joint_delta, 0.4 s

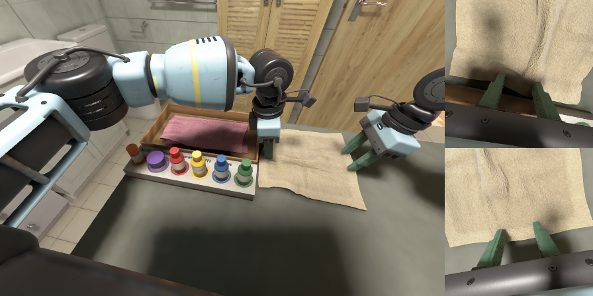R joints 124 51 -87 95 99 -85 132, 556 -262 26, -1 21 -98, 100 1 0, 46. L joints 129 8 -94 78 -80 77 -20, 550 -50 26, 0 -20 -98, -100 -1 1, 46. Torso joints 297. Base. Head 11 49. Camera 224 15 374, 65 13 -75, 20 -98 0

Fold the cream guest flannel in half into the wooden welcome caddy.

R482502497500488517494497 L487499492497489489499500 E499500
